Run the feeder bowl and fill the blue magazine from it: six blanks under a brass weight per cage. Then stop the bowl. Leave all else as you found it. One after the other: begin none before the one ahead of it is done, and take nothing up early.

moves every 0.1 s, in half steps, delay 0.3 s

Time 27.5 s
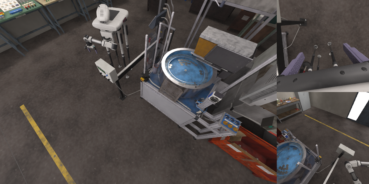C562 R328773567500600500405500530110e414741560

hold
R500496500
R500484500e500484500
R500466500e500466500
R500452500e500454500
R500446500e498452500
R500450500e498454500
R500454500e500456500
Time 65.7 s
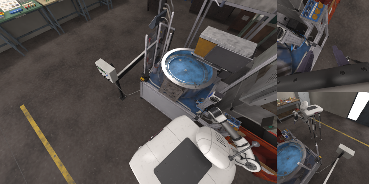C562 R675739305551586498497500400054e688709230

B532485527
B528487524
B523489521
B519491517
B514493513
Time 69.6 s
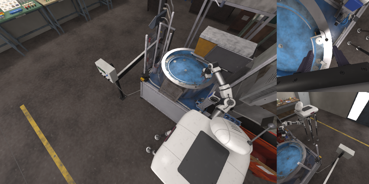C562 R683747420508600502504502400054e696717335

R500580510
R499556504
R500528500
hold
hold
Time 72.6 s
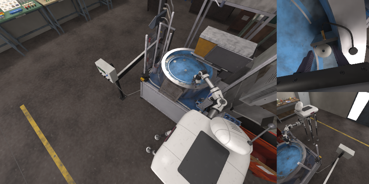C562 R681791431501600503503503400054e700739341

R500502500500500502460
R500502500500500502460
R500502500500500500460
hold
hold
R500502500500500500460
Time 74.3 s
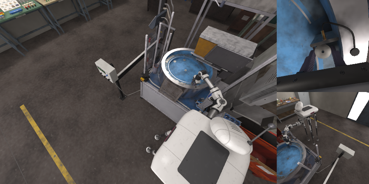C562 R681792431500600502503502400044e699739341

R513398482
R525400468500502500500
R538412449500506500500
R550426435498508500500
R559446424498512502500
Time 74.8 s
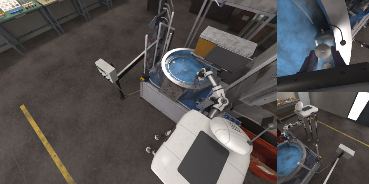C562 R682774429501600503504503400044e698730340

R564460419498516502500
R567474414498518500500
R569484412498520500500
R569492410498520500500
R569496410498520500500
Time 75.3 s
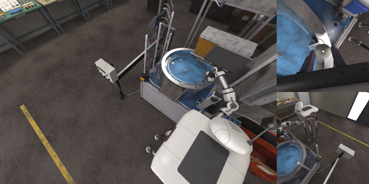C562 R697755410500600503493503400044e709721320

R569500410498520500500
R569500412498520500500
R569500412498520500500
R569500410498520500500
R569500410500520500500
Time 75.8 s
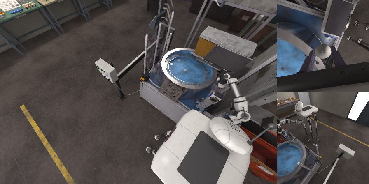C562 R715754387500600502475502403044e719720297

R569500410500520500500
R569500410498520500500
R569500412498520500500
R569504412498520500500
R569510412498520500500
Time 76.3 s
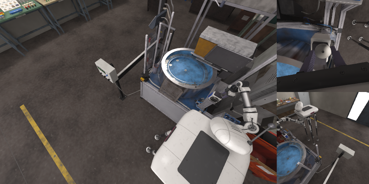C562 R731754366501600502460502408044e722721279

R567522414498520500500
R566534417500520500500
R559552424500518500500
R552568431500514500500
R542586445498510500500
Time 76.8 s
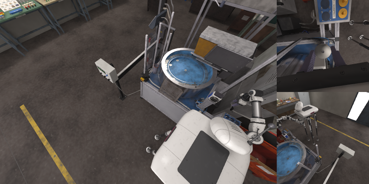C562 R749756343500600500444500417044e721723261

R534596458500506500500
R522600474
R513598482
R505580491
R502558498
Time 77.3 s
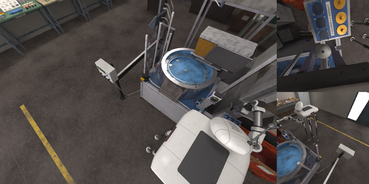C562 R761775327500600500435500424044e721734248

R500530500
R500510500
hold
hold
R500506498
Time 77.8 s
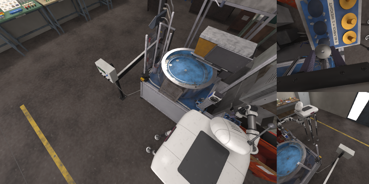C562 R763793324500600500435500424044e722743244

R498516498
R497530496
R498540498
R498546500
R498544500
R500534500
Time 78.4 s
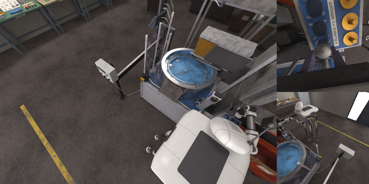C562 R763797324500600500434500424044e722745243

R500524498500500500510
hold
R500504500
hold
hold
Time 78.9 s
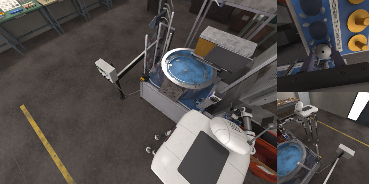C562 R763806324500600500435500424044e722749243

hold
R500482502
R500458502
R500426502
R498406502
R495392507
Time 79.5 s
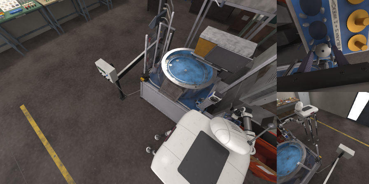C562 R763802324500600500435500424054e722747243

R488390514500498500500
R481392523500496500500
R475398534500492500500
R465406548500488500500
R455418560500484500500
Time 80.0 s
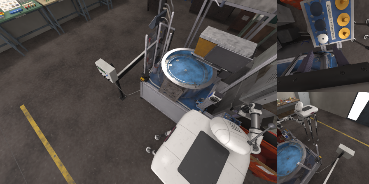C562 R760776327500600501436501423054e721734247

R446434569500482500500
R440450579500480500500
R437468585500480500500
R433482588500480500500
R433494590500480500500
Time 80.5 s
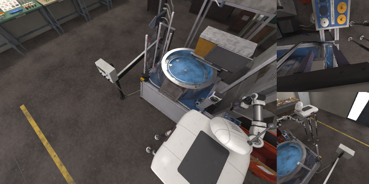C562 R748756343500600501447501415054e721723260

R431498590502480500500
R431500590502482500500
R431500590502480500500
R431500590500480500500
R431500590500480500500
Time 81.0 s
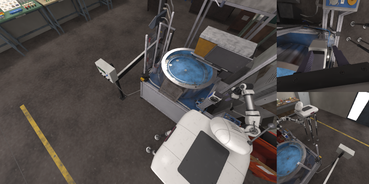C562 R731753366501600501463501407054e722721279

R431500590502480500500
R431500590502480500500
R431502590502480500500
R431502590502480500500
R431506590502480500500
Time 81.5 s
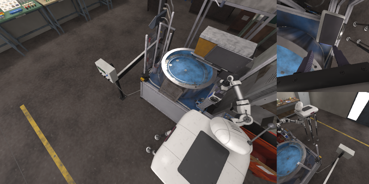C562 R715753387500600501479501402054e719720297

R431510590502480500500
R433520590502484500500
R435530587502486500500
R438546581502490500500
R445560572502494500500
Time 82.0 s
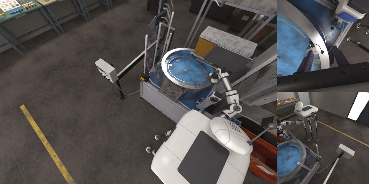C562 R697755411500600502496502400054e709721321

R458576555500496500500
R472586541
R485578523
R493556509
R500530500
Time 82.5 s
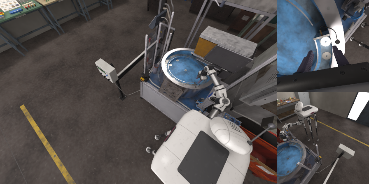C562 R683770429500600502503502400054e698728339

hold
hold
hold
hold
R500508500
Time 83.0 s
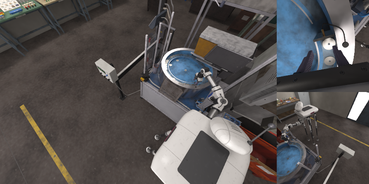C562 R682780431500600502503502400054e698734341

R498518500
R498532502
R500542502
R500544500
R500536500
R500522500
R500514502
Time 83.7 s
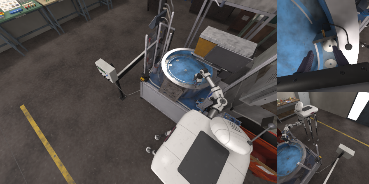C562 R681786431500600502503502400054e699737341

R498506514
R498504527
R497504529
R498502523
R498498512502500500500
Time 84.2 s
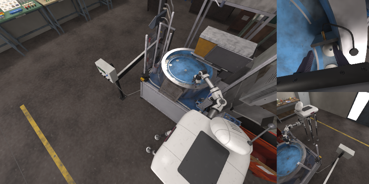C562 R681791433500600502503502400054e697740344

R498492502
R501490480
R502494463
R501504469
R500510490
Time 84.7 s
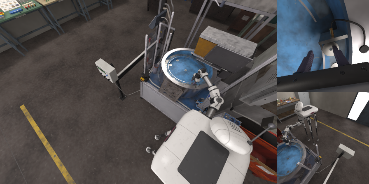C562 R681791436500600502503502400054e695740346

R500512500
R500510502
R500506500
hold
R500502500500500500460
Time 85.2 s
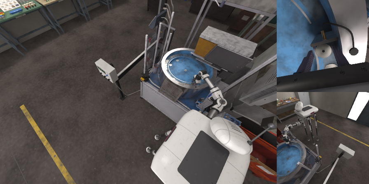C562 R681792431500600503503503400054e700739341

R500502500500500500460
R500502500500500500460
R500502500500500500460
R500502500500500500490
R500502500500500500490
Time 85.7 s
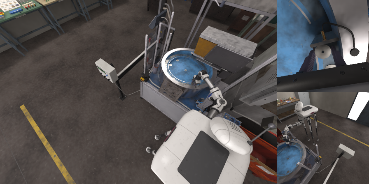C562 R681792431500600502503502400045e700740341

R500502500500500500490
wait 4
R500482500
R500458500
R500428500
R503408493
R513398482
R525398468500502500500
R539412451500504500500
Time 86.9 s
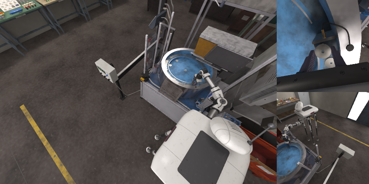C562 R681782431500600503503503400044e698733341

R548426435498508500500
R559444424498512500500
R564460419498516500500
R565474415498518500500
R567484412498520500500
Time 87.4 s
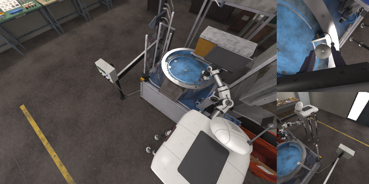C562 R688760421500600503500503400044e702724333

R569492410498520500500
R569496410498520502500
R567498410498520502500
R567500410498520500500
R569500410498520500500
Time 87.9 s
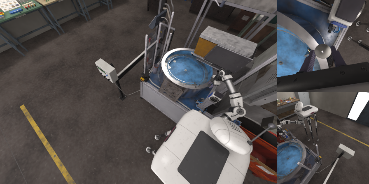C562 R707754397501600502483502402044e716720306

R569500410498520500500
R569500410498520500500
R569500410498520500500
R569500412500520500500
R567500412500520500500
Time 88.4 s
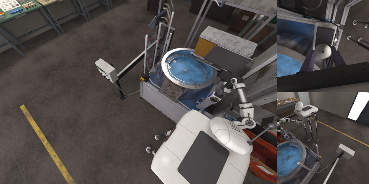C562 R723753375500600501467501406044e721720288

R567504412498520500500
R567508412498520500500
R567520412498520500500
R565532415500518500500
R560550421500516500500e494522440
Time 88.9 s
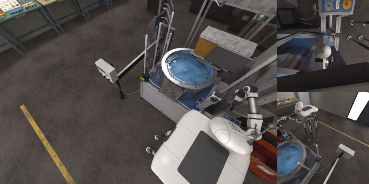C562 R741754352500600501450501413044e722722267

R554564431498514500500
R542582445498512500500
R534594458
R522600470
R513596482
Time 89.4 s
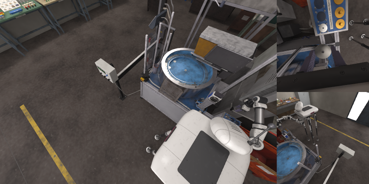C562 R758766330500600500437500423044e720730249

R505580491
R504558497
R500530500
hold
R500500500500502500500
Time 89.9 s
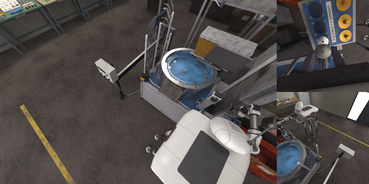C562 R762789324500600500435500424044e721741244

hold
hold
R500506500
R500516498
R500530498
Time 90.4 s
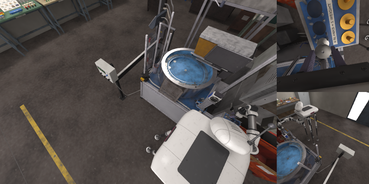C562 R763792324500600500434500424044e721742244

R500542500
R500548500
R498546500
R500536500
R500524500500500500510
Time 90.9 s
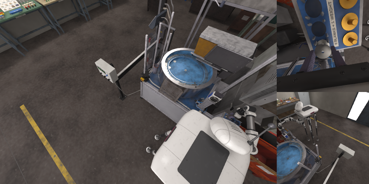C562 R763797324500600500434500425044e722744243

R500512500
hold
hold
hold
hold
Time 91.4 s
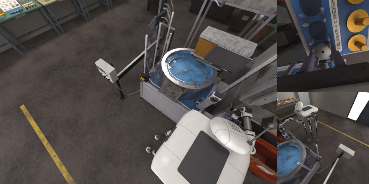C562 R762806324500600500434500425044e722748243

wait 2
R500480500
R500456500
R500426500
R498408502
R493394509
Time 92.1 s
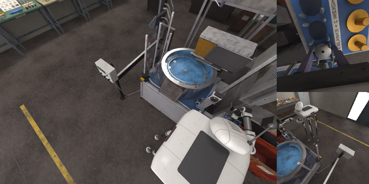C562 R763803324500600500434500425054e722746243

R488392516500498500500
R482392525500496500500
R475398532500492500500
R465408546500488500500
R455420558500484500500
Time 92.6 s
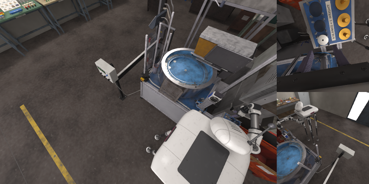C562 R761781325500600500435500424054e721736246

R445436572500482500500
R440452581502480500500
R437470585502480500500
R433482588500480500500
R433492590500480500500
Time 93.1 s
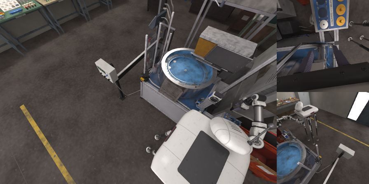C562 R751758338500600500444500417054e721724257

R431498590500480500500
R431502590502480500500
R431500590502480500500
R431500590502480500500
R431500590502480500500
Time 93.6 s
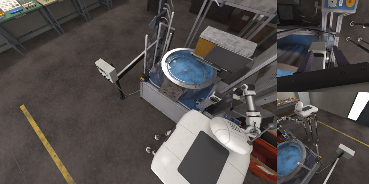C562 R734753361500600500460501408054e722720275

R433500590502480500500
R433500590500482500500
R431500590500480500500
R431502590502480500500
R431506590502480500500
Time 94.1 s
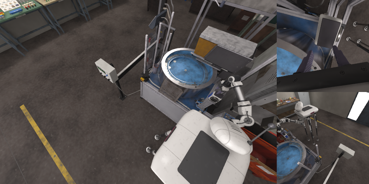C562 R715753387500600502479502402054e717720302

R433512590502480500500
R433520590502482500500
R435530587502486500500
R438546581502490500500
R445560572502494500500
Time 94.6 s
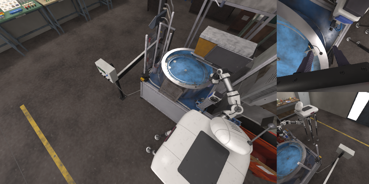C562 R697755411500600502497502400054e706722325

R458576555
R472586541
R487578522
R493556509
R500530500
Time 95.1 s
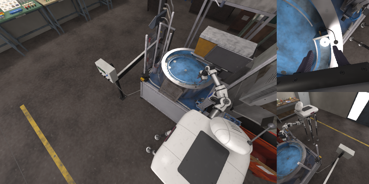C562 R683768428500600502503502400054e698728339

hold
hold
hold
R498508500
R498518500
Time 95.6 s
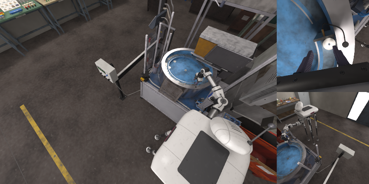C562 R682780431500600502503502400054e698734341

R498532500
R498542500
R496542501
R498536502
R500524502
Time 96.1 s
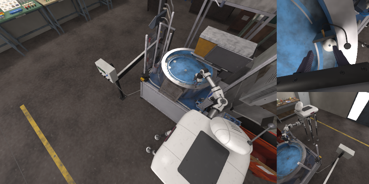C562 R681785431500600502503502400054e699735341

R500514502
R500506512
R498504525
R497504529
R498502525
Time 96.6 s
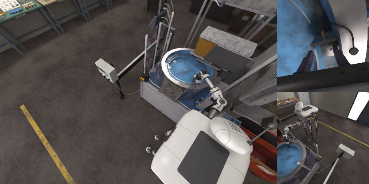C562 R681791432500600502503502400055e699739342

R500496514
R500490502
R503490479
R502496463
R501504469
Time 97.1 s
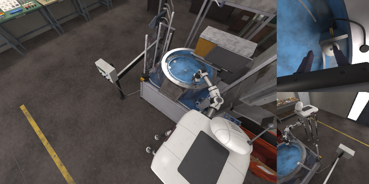C562 R681791436500600502503502400054e695739346

R500510490
R500512500
R500510502
R500506500
hold
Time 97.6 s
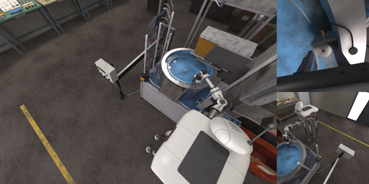C562 R681791431500600503503503400054e700739341

R498502500500498500460
R500502500500498500460
R500502500500500500460
hold
R500502500500500500460
R500502500500500500490
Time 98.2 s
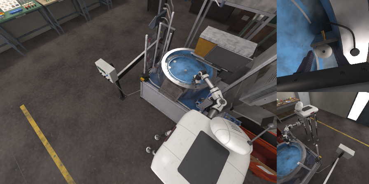C562 R681792431500600503504503400054e700740341

R500502500500500500490
R500502500500500500490
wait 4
R500482500
R500458500
R500426498
R505406493
R513398482
